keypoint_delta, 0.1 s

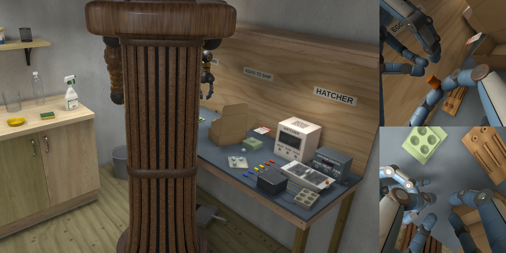R 131 768 2196, 0 100 0, 66 0 -75, 38, tips 0 -29 179, 29 0 179, 0 29 179, -29 0 179. L 82 815 2196, 100 0 -6, -6 -1 -100, 1, tips 0 10 162, 123 0 174, 0 -11 161, -130 0 171. Base. Camera 1858, 1 42 91, 100 -3 0

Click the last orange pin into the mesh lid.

R471501502496499503502499497t500500500i500500499m500500500r500500500 L500500500500500504500500495t500493495i497500501m500511492r500500500 B500500500
